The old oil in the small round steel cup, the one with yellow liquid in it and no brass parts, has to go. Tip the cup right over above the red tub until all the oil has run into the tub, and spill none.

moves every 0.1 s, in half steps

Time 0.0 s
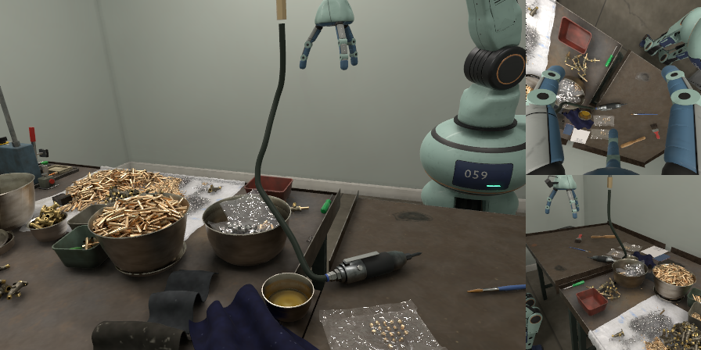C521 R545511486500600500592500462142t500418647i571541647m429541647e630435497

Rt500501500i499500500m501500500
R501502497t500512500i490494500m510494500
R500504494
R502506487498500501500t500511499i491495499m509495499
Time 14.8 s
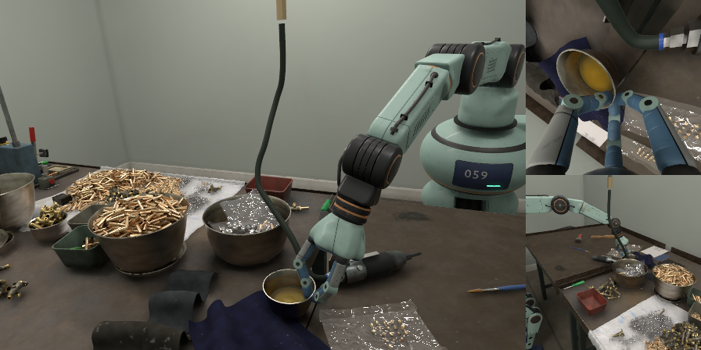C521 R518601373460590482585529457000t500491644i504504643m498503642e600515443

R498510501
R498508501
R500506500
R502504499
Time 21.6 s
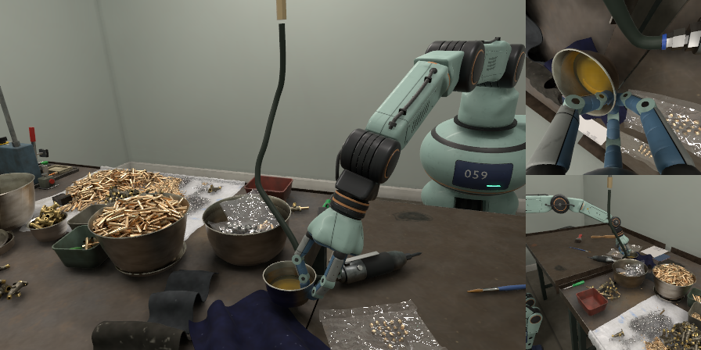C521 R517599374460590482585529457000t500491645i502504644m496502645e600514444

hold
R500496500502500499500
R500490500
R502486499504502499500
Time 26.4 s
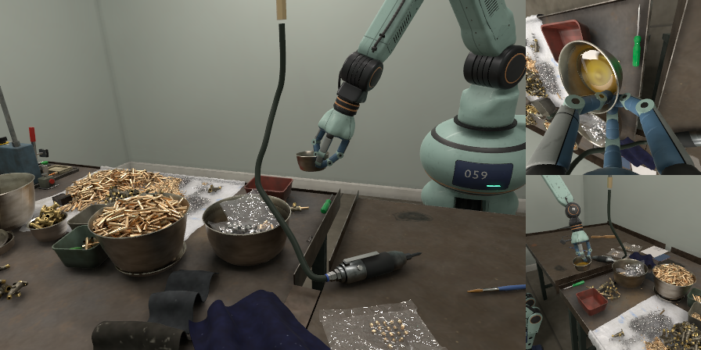C521 R534574470463592511551530419000t500491645i500504644m495501645e612450481

R458516526501506502500
R457518524500508500500
R456518520500508500500
R455516518501506502500
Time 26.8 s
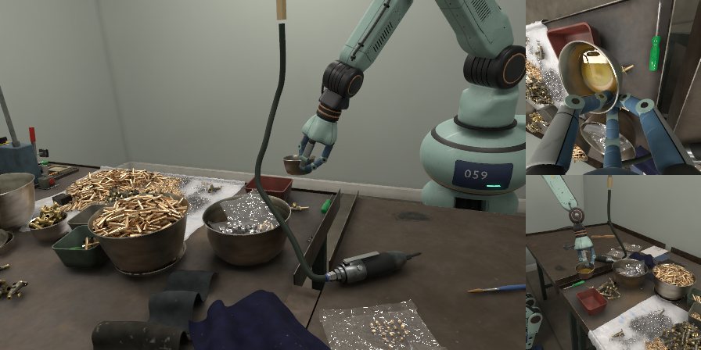C521 R523578476464592513546530416000t500491645i500504644m495501645e604456482

R457516516501506502500
R460516513501506502500
R461514510500504500500
R467514508500504500500
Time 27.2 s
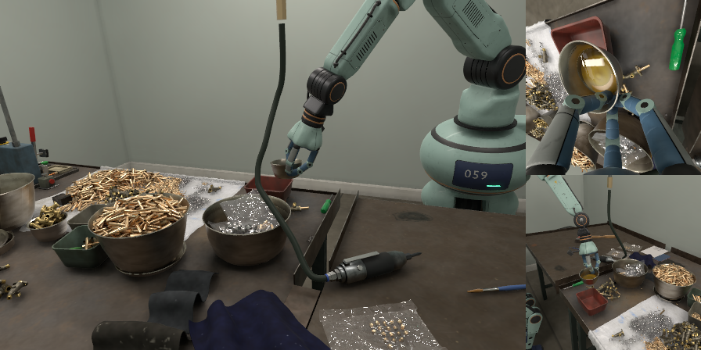C521 R515582479465592514543529415000t500491645i500504644m495501645e598462483

R471514507501504502500
R477512507501504502500
R483508505
R489506504
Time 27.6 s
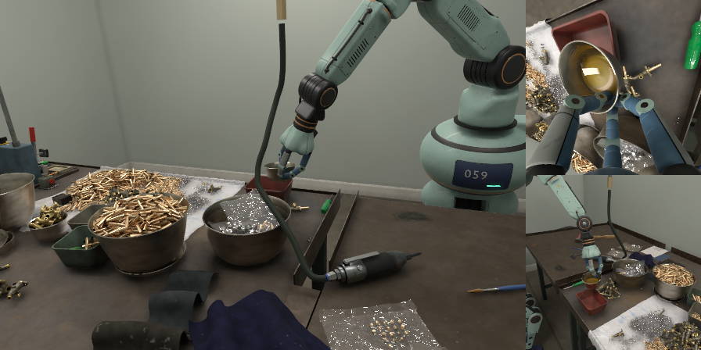C521 R510585480464592515541530414000t500491645i500504644m495501645e594466483

R492502501
R496500501
R500500500500502500500
hold
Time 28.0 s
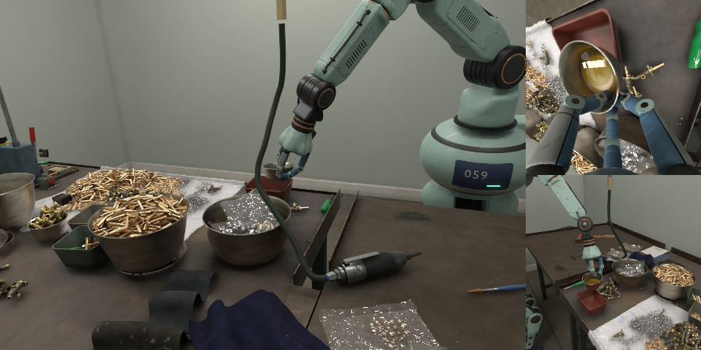C521 R509585480464592515540530413000t500491645i500504644m495501645e593467483

hold
R500498500
R498496501497500499500
R496494501496500495500
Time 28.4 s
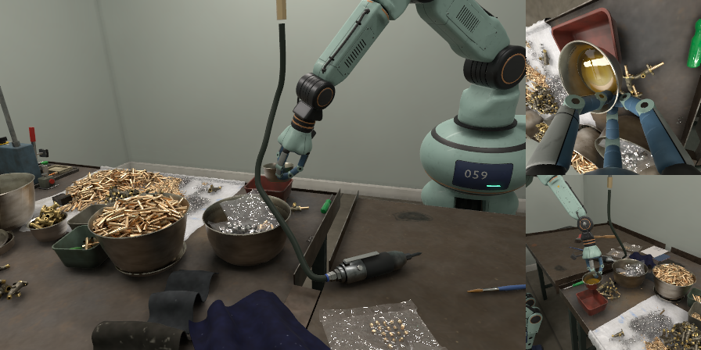C521 R509585480465592514540529413000t500491645i500504644m495501645e593467484

R496494499494502494500
R493494498492504494500
R491492497489506493500
R489490497489508491500
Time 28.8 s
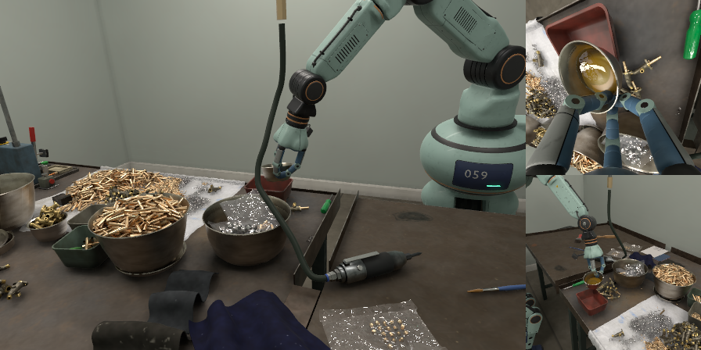C521 R507583479471595509538520410000t500491645i500504644m495501645e592468485

R487490498487508492500
R489490497487508492500
R489490499486510490500
R487490500484510490500
